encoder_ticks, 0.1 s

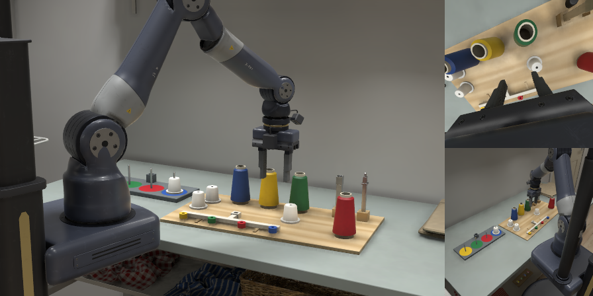R joints 17 41 84 1 55 -30, 517 -138 122, 1 1 -100, 22 -98 -1, 55. Torso joints 462. Camera -758 -1106 544, 73 65 -21, 67 -74 0
2243,2514,3000,2057,2675,1703,55,462

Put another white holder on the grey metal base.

2289,2560,2967,2051,2665,1660,55,462
